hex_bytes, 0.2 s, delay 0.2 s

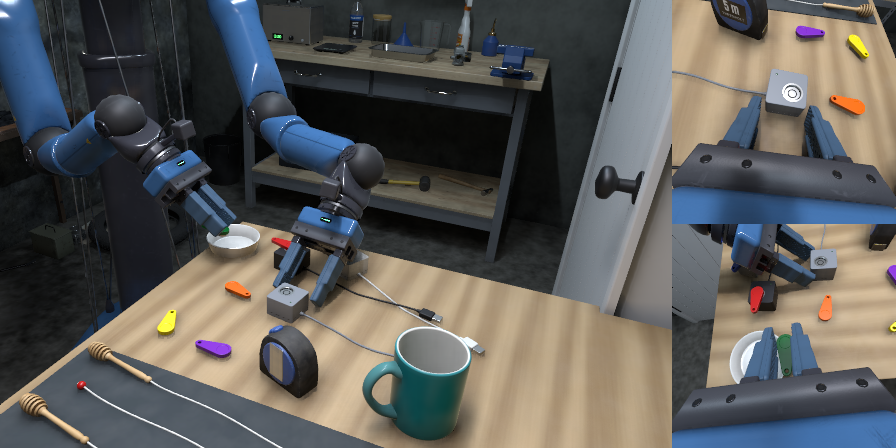R -164 389 768, 72 64 -26, -33 0 -94, 20. L -32 442 666, -39 63 -68, -86 0 50, 54. Camera 462, 2 45 89, 100 -5 0

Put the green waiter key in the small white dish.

8067E48178097EC804E378008008008008008006C8
